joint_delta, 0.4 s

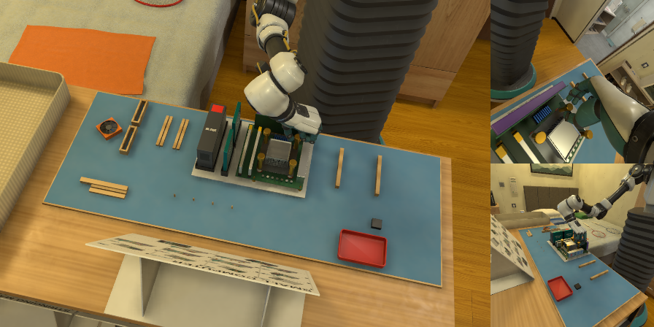R joints 26 28 85 67 -110 -81, 445 -310 98, -1 0 -100, -6 100 1, 21, tips 15 28 125, 24 65 126, 6 65 125, -10 40 66, -21 40 59. Torso joints 454. Base. Camera 1174 -599 1113, -54 12 -83, 14 99 5

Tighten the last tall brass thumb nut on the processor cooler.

R491506513505514517488t500505500i500491500m500493500r500500500l500500500 B500500500
